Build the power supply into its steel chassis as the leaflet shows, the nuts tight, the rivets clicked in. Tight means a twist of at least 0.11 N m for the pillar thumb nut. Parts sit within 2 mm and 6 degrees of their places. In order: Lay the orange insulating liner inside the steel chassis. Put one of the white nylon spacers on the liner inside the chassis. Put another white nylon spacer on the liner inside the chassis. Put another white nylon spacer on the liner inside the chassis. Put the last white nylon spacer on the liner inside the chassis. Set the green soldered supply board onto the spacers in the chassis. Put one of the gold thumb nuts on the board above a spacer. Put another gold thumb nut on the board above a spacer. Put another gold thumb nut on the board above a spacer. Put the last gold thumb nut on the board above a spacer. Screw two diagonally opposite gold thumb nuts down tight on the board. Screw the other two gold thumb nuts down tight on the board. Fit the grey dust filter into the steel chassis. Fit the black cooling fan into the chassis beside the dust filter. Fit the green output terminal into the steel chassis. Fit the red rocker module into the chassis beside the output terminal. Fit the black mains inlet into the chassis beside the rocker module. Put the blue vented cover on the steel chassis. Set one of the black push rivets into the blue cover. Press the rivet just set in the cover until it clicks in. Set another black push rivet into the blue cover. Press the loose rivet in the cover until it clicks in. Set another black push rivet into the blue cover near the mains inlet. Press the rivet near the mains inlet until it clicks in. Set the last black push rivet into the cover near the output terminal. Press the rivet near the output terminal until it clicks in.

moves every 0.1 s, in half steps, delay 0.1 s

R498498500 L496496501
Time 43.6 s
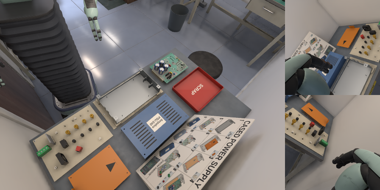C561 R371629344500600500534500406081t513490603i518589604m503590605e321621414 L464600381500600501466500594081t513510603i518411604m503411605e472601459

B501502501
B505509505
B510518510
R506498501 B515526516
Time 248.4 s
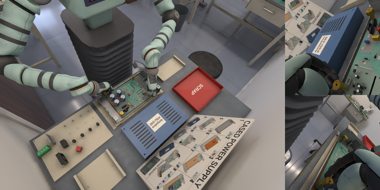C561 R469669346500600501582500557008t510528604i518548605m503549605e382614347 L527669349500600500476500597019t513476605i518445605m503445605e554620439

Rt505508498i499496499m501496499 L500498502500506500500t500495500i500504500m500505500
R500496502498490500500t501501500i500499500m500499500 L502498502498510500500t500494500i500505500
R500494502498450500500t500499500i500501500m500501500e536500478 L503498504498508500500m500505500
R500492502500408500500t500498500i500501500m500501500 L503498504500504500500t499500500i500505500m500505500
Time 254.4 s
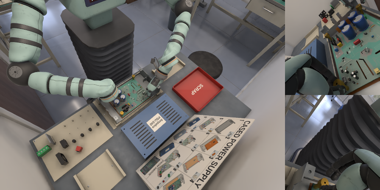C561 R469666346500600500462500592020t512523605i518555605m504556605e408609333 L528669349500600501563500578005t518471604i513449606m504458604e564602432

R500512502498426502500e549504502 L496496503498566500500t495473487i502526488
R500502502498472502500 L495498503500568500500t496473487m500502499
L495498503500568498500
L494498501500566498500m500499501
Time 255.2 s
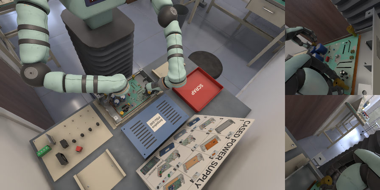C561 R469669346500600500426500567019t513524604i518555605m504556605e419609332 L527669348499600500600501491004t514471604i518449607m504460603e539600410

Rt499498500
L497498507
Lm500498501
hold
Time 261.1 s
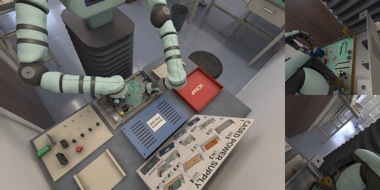C561 R469669346500600500435500576019t513523604i518555605m503555605e417609332 L527669348499600499599501486001t516469603i515447605m504464600e532598406

hold
Lt496477489i502524489
L496496509502504498500e484498493
L494496511500508498500e473494487
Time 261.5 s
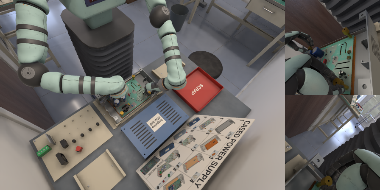C561 R469669346500600500435500576019t513523604i518555605m503555605e417609332 L527669348499600500599501486001t516469603i515447605m504464600e531597406

L494496511500508498500e480496492
Lt495476489i501523490m500496503e496500499
hold
hold
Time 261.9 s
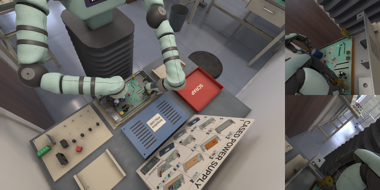C561 R469669346500600500435500576019t513523604i518555605m503555605e416609332 L527669348500600500598500481001t516470604i516448605m504465599e528596404

hold
Lt495475488m500495504
hold
R499496506
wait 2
R498496502500502500500t500501500i500499500m500498500 L498496511t498478490i501522490m500495503e525508511
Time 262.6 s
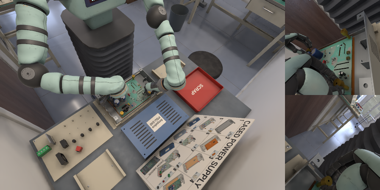C561 R469669346500600500435500576019t513523604i518555605m503555605e416609332 L527669348500600500598500481001t514471604i515449605m504465600e528596404

Rt500505500i500496500m500495500 Lt497489496i501510497m500498501e548514523
R500496502500502500500m500495500 L496490511500498500500t500501500i499500500m500500499e548512523
Rt500503500i500495500m500494500 L498484511t500501500i498499500m500499500
R499496504500502498500t500499500i500495500m500494500 L498480511500498498500t500501500i499498500m500497501
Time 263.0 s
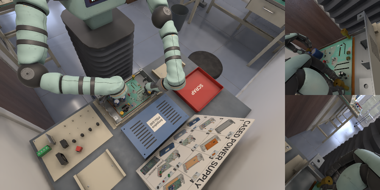C561 R469669346500600500436500577013t513526605i518552605m503551606e416609332 L527668348500600500598500482004t515473604i516448606m504465599e537598408

R497496505500506498500i499500500m500494500 L500482508500492498500t500501500i500498500m500496501
R499496504500524500500t501512496i500495498m500497498e489510506 L501486506500460500500t500503500i500496500m500495501
R500498502500544500500t502525491i499489495m500496496 L503494504500424500500t499503500i501496500m500486503
R500498502500556500500t502523492m500497497 L505496505500404500500i501499500m500486504
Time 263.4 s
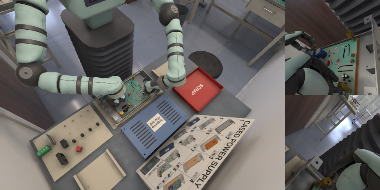C561 R469668346501600500443500582012t513524605i517550605m503547606e414610333 L527666349501600500600499496008t514474604i515445606m504462600e546599414

R501496504500560500500m501496498 L505496505498398502500m499487504
R499496506500560500500t504520493i499489496m501495498 L501496506498398500500t499501500i502502499
R499496506500558500500t506523490i499487494m501493496 L501496506498402500500m500496501
R501496504500556500500t508526489i499486494m500491496 L499496506498408502500i501500500e526490527
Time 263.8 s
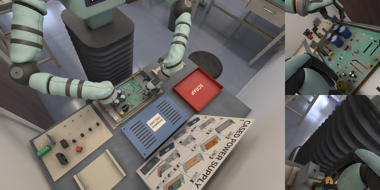C561 R469669346500600500483500599008t509528604i518548604m504549605e406611335 L527666349502600502576497565018t514476604i517444606m503447605e563600429

R503496504500556500500t510528487i499486493m500490495 L497498505499410504500m500499500e500538533
R503496504500558500500t512528487i499487494 L501502504498406502500
R503496505500560498500t515528487 L505512503498400500500
R503496504500562498500e453514528 L504516501498416498500
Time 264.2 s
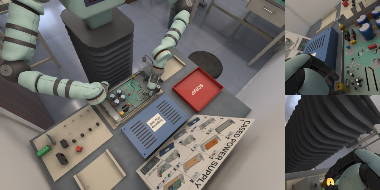C561 R468669346500600500526500597007t504529603i516547604m503549605e396613338 L527666350500600502516498599020t513477604i518444605m504445605e565605436

R500496502500562500500 L502508502498454498500
R498496502500562500500t518528487m501492496 L500500502
R500496502498562500500
R500496502498552500500t521527487i500487494
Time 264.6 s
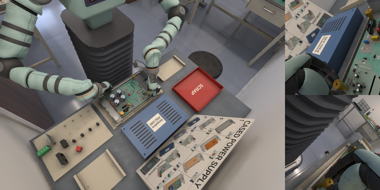C561 R469669347500600500571500570005t502530602i516546604m503548605e384615346 L527668350499600500477500597020t513477604i518444606m503445605e559613437

R498496502500526498500
Rt523527487
hold
hold
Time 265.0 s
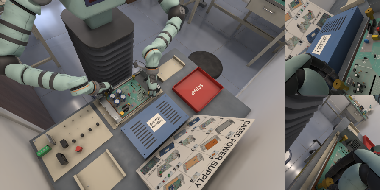C561 R469669346500600500582500557005t502530602i517547604m503549605e381615348 L527669350500600500477500597020t513477604i518444606m503445605e559613436

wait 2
L497498505
hold
L498496502
L498496502
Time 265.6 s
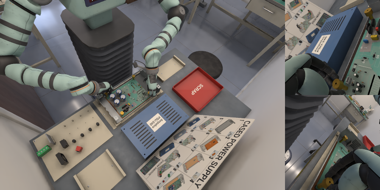C561 R469669346500600500582500557005t502530602i517547604m503549605e381615348 L527669350500600500477500597020t513477604i518444606m503445605e559613437

hold
Rt518523490i500489495m500492496 Lt500498500i500503500m500502500
Rt508509498i500496498m500497498 L500498500500506500500t500495500i500506500m500504500
Rt500499500i500501500m500501500 L504498497500510500500
R498490502 L504496497500508498500t500496500i500500499m500504500
R500486502498498500500t501498500i499502500m501502500 L500498502t500501500m500504500
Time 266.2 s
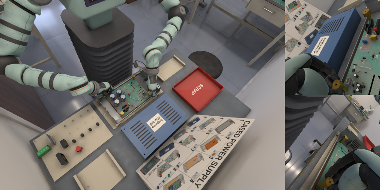C561 R469668347500600500582500557007t501529602i517548604m503550605e381615347 L527669349500600501482499598013t513474605i518448606m503449605e560612436

R500482502t502498500i499502500m500501500 L500498502500502500500m500504501
R500482502500494500500t502494500i499504500m500504499 L500498502500506502500i500499500m500505500
R500490502500462502500t506495501i501506501m500504500e527496480 L500498502498524500500t500495499i500502500m500501499
R500496502500426502500t508496502i501504501e554496467 L500498502498546500500t501487496i500507498m500502497
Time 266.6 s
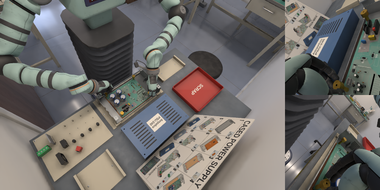C561 R469666347500600500580500559012t502527602i516550604m503552605e381614346 L527669349500600501484499599013t513475604i518446605m503452606e560612436

R500496500500406500500t508499502 L500498502500560500500t501485496i500508498m500502498
R500496500500400500500i501501500 L500496502500564500500t501486495i500507497m500503498
R500496502500398500500t503500500 L500496500500566500500t500484495i499509497m501504499
R500498502500398500500 L500496498500566500500t500482493i499511496m501504498e501470475
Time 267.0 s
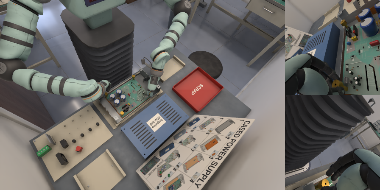C561 R469666346501600500518500598019t511523604i517554605m503555605e399611336 L527669349501600501532499595008t515471604i518448604m503453604e565601433

R500506500500398502500t501500500 L500494498500564500500t498480491i499513495m501504498
R500516500498402502500 L498494498500564500500t497478490i499515494m500504498
R500512500498436500500 L496494499500566500500t495476489i499517493m500505498
L496494501500566500500m500503499
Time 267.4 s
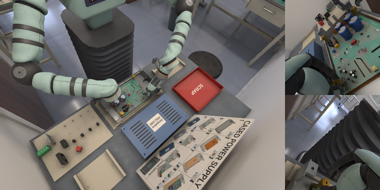C561 R469668346501600500448500586020t512523604i518555605m503555605e414610333 L528669349501600500573499569005t520469603i517448604m504456603e562601429

L494494501500566500500t492478489i501518492
L494496499500566500500t490479489i501520491
R498498502500500500500 L494496501500568500500t488480490
L495494503500564500500t493478489i499519493m500502499
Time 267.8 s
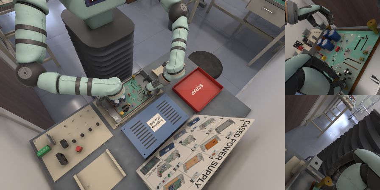C561 R469668346500600500445500583019t512523604i518555605m503555605e414609333 L528669349501600500595499532000t524465602i518448604m504459602e555603422

L495494503500542500500
hold
Lt491486493i498519492m500501500
hold
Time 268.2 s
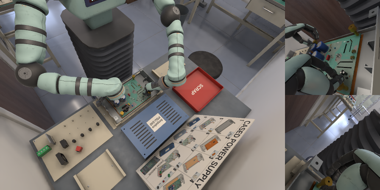C561 R469669346500600500445500583019t512523604i518555605m503555605e414610333 L527669348500600499600500501000t526457599i520449605m504462601e545602415

Rt501502500m500498500 Lt493487493
Rt501505500i500497500m500495500 Lt492493497i501514495m500497501
R500498502498502500500 Lt490509504i503504499m499489503
Rt500499500m500495500 L499488504500498500500t488521506i502497500m499486503
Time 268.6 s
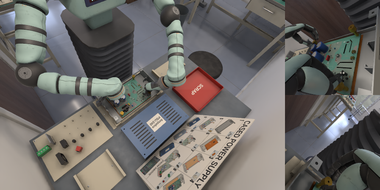C561 R469668346500600500445500583017t512524604i518555605m503554605e414610333 L527669348500600500600500501000t527455598i514450604m504463601e545602414

R500496502500502500500t500499500i500497501m500495500 L499482504500496500500t487524507i501495501m499482505
Ri500497501m500495500 L501480504t485526506i501494501m499483504
R500498502500504500500i500496500m500495500 L504484501500494500500t483524504i501496501m501491502
R502498500500522502500i500494500m500495500 L508490498500460500500t484522503i501499500m501498500
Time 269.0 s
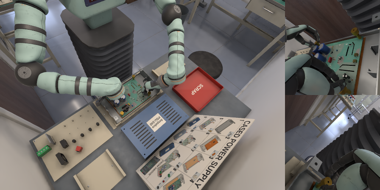C561 R469668346500600500446501584013t512523605i518550606m503547605e414610333 L526666349500600500600500503011t522468602i517445606m502444606e548601416

R502498500500542502500i500494500m500499500e475512509 L506496499500422500500t491509501e572504563
R500498502500552500500t501506499i500496499m501497499 L503498504500402500500t501496500
R499498504498556498500t502517495i499489495m501492496 L501496506500396500500t504492500
R498498502498554498500t503527489i498484491m501489494 L497496507498400502500t504493500
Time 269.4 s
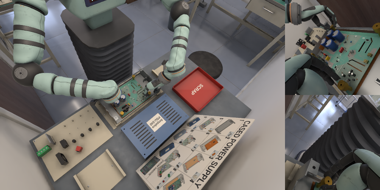C561 R469668346499600500470499595011t512524605i518548607m503548607e409611334 L528666348502600501586498550027t508484605i518445605m503444605e560601426

R500498500500552500500t503527489i498484492m501489494 L495496507498410502500e524496530
R500496502502552500500t504521492i499489495m500491495 L495504507498410502500e497554537
R502496502500554498500t506522491i501486494m500489494 L501516504498400502500
R502496502500556500500t508525489i501485493m500487493 L504514501496416501500
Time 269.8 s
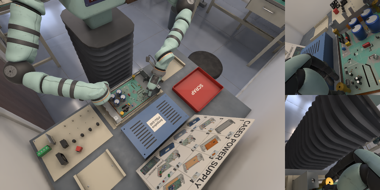C561 R468669346500600500515500599008t508527604i516546605m503548606e398613338 L527667349500600502522498597020t512477605i518445605m503444605e564606435

R502496502500558500500t509527488i499485492 L504504501498458498500
R503496504500558500500t510527488i498486493m502487493 L502500502
R499496504500558500500t508525488m502489494 L501500504500498500500
R499494506500558498500t508524489e457510531
